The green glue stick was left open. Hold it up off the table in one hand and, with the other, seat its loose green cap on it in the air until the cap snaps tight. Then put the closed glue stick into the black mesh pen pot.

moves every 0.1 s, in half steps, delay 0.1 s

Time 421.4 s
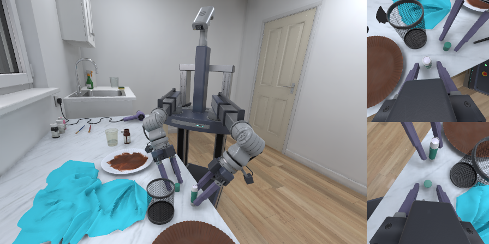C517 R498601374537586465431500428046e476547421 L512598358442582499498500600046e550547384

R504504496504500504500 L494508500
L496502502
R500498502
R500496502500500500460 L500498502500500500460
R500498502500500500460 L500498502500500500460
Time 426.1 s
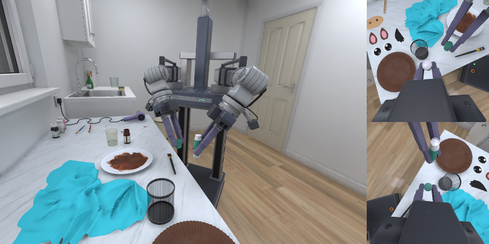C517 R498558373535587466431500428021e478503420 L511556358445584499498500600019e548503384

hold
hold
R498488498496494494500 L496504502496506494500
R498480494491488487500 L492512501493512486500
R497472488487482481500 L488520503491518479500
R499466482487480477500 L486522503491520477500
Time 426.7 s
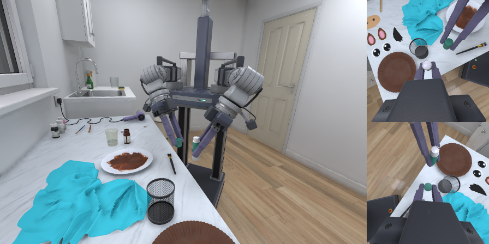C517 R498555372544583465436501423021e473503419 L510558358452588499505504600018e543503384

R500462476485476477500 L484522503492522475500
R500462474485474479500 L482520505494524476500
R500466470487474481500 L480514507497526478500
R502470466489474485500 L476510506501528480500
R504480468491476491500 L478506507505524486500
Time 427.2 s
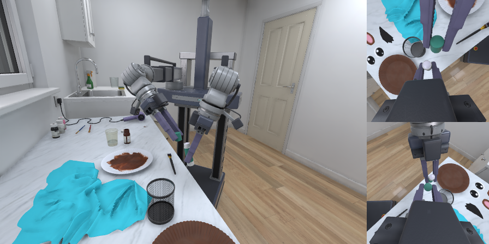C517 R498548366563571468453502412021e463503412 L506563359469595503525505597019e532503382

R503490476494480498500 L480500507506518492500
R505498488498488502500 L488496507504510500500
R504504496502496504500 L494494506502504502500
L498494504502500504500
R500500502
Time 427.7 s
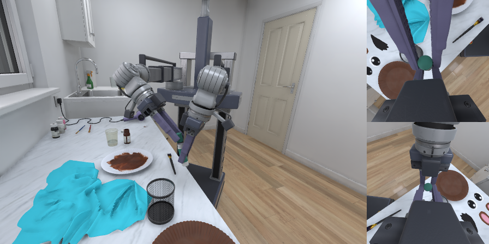C517 R499547361567570474464500407021e461503402 L502563360473596510536500593019e525503378

L498498502
R498500502 L498498502
hold
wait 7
R500498504500500502500 L498496502
R498500504 L494494504500500502500
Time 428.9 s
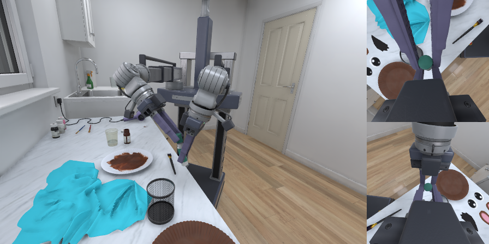C517 R499547361567570474464500407021e461503402 L502563360472596510536500593019e525503378

R496502504500500502500 L492494505502500504500
R496502504502500502500 L492494505502500504500
R496502504
R498500502500500502500
hold
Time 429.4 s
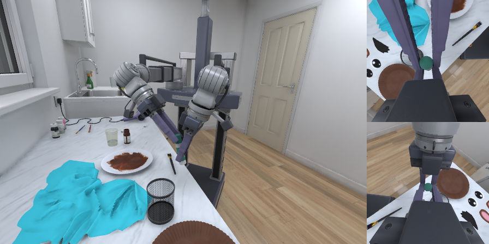C517 R498548362565572475464500407021e461503402 L500563361470595511536500593019e525503378

hold
hold
R508500499500500502500 L506496500500500502500
R514504497502500504500 L510496499
R512506497502500506500 L508496499502502502500
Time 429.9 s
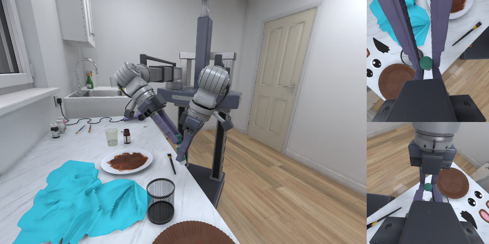C517 R500549361564573475464500407021e463503402 L501563360469595511536500593019e526503378

R506506500 L502496500502502504500
L498496502
R500502502502500502500
L498494502
hold
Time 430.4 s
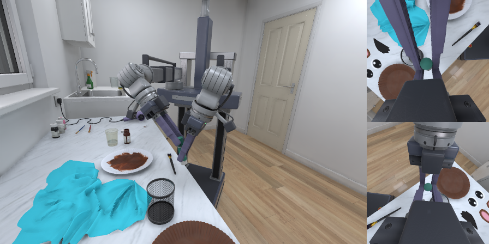C517 R500550361563574476464500407021e464503401 L501563360468594512536500593019e527503377

hold
R502498502 L500494502
L502494502500500502523
hold
hold
R502500500
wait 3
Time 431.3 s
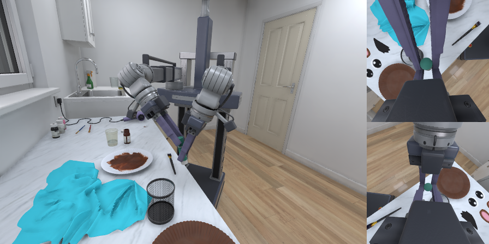C517 R501550361562574476464500407021e465503401 L501562360468594512536500593019e527503377

hold
L502498500
hold
hold
hold
R498498504 L525498492
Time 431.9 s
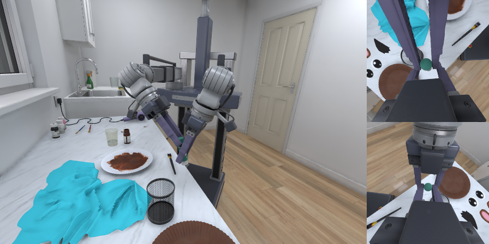C517 R501550360562575476464500407021e465503401 L501562360468594512536501593042e527503377

L545496483502500502500
R498500500500500502500 L545488483505500510500
R494502496 L531478488509500521500
R487506487502500506500 L525470492510500529500
R479512479503500510500 L527464492512500531500
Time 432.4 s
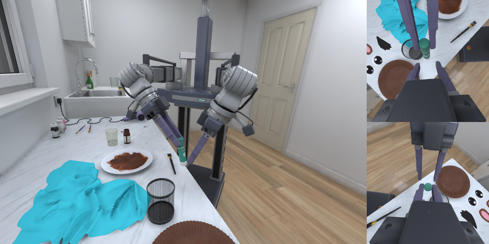C517 R499551359560576476464499407021e465503399 L510559357456588517536500593042e541503371

R472520468505500514500 L531458490512500531500
R464524460507500518500 L531458488512500529500
R463524458507500520500 L525464492509500523500
R466520462507500518500 L514474497505500514500
R476512474505500514500 L506484500
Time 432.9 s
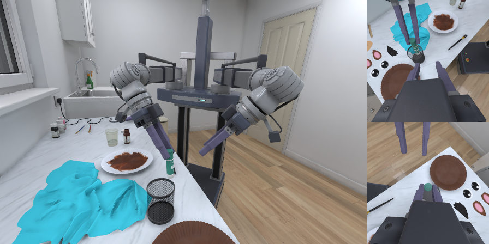C517 R491557350548585481464499407021e464503387 L517551354438575524536500593042e556503365

R483506485503500508500 L502492500502500502500
R492502494 L500496502
hold
hold
hold
R498500502 L500500502
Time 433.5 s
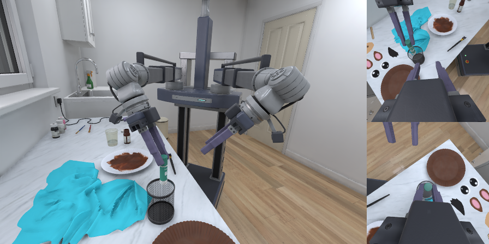C517 R489558347545587482464499407021e464503383 L517550354438574524536500593042e557503364

R498512502e500514502 L500510502e502514502
R500526502e500530502 L500526502e502530502
R500542502e504540500 L500542502e498540502
R500554502e506546498 L500554502e496546504
R500558502e508548499 L498556502e494548504
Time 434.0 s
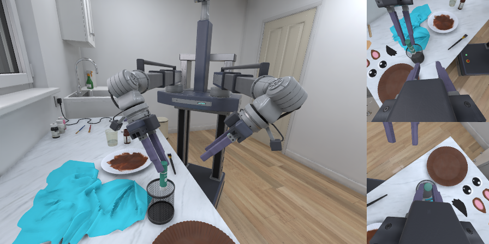C517 R489566347545588482464499407021e464511383 L518558354438575524536500593042e557511364

R500556502e506548498 L498554502e496548504
R500552502e502548500 L500552502e500548502
R500554502e502546500 L500552502e500546502
R498552502e502546500 L500550502e500546502
R500552502e502546500 L500550502e500546502
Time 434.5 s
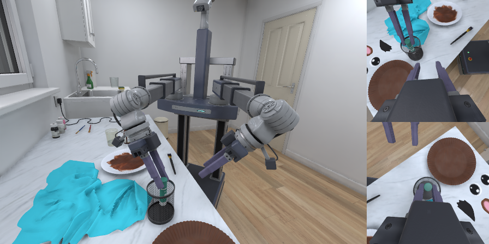C517 R489579347544588483464499407021e465523383 L517571354439576524536500593042e556523364

R500548502e498546502 L500544502e504546500
R500538502e496544504 L500534502e506544498
R498520502e496526504 L500518502e506526500
hold
hold
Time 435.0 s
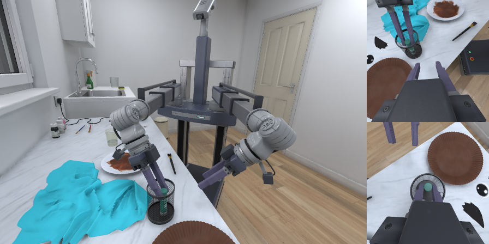C517 R489586347546587481464499407021e463532384 L518578354437574524536500593042e557532364

hold
hold
R500498500500500500500
hold
hold
hold
R500498500500500500500
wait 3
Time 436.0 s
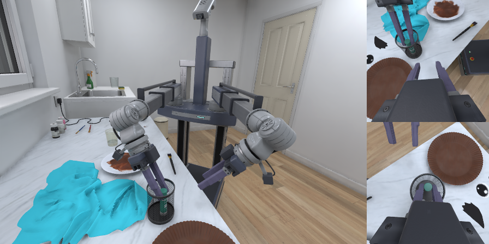C517 R489586347547587482464499407021e463532384 L517578354438574524536500593042e557532364

R500498502500500500510
R500498502500500500507
hold
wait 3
R498494502 L500494502
R498484502e500488500 L500484502e500488502
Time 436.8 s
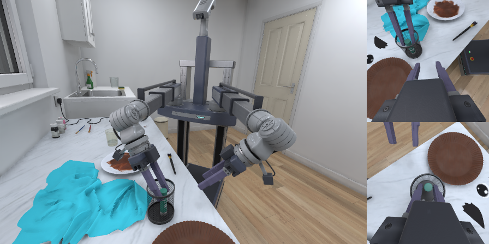C517 R490586347547587482464499407028e463532384 L517579354438574524536500593042e557532364

R500470502e500472500 L500468502e500472502
R500454502e498460502 L498452502e502460500
R500440502e496454502 L500440502e504454498
R500434502e492452503 L500436502e508452499
R500438502e496452504 L500438502e506452498
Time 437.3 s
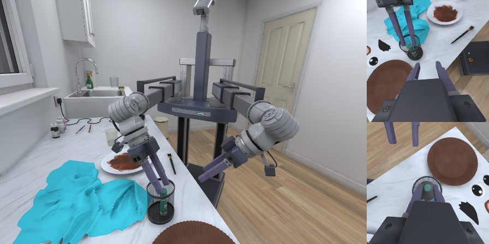C517 R489577347548586481464499407028e463522384 L518569354437573525536500593042e558522364

R500442502e500452500 L498442502e502452500
R500442502e500454500 L500442502e502454500
R500442502e500454500 L500442502e502454500
R500448502e502454498 L500450502e498454502
R500462502e506460496 L498464502e494460504
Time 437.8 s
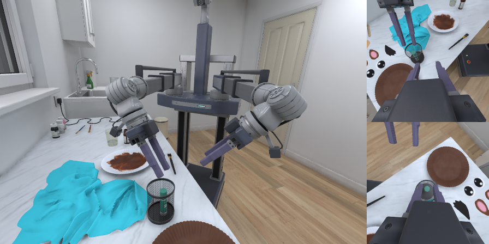C517 R490566347548586481464499407028e463512384 L518558354436573525536500593042e558512364

L498482502498500498500
hold
hold
hold
R498496502
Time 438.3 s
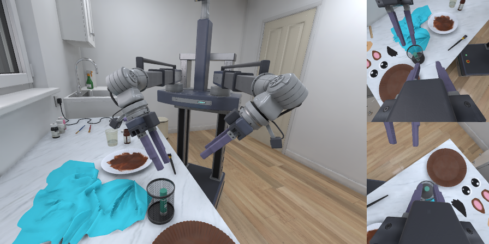C517 R490561347546587482464499407028e463507384 L517554354437574524536500593042e557507364

hold
hold
hold
hold
hold
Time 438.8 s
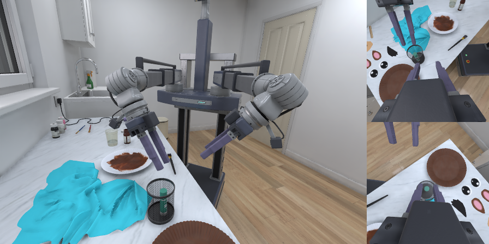C517 R489561347547587482464499407028e463507384 L517554354437574524536500593042e557507364

hold
hold
hold
hold
hold
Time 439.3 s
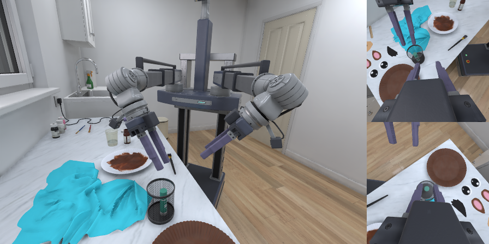C517 R489561347547587482464499407028e463507384 L517554354437574524536500593042e557507364

done
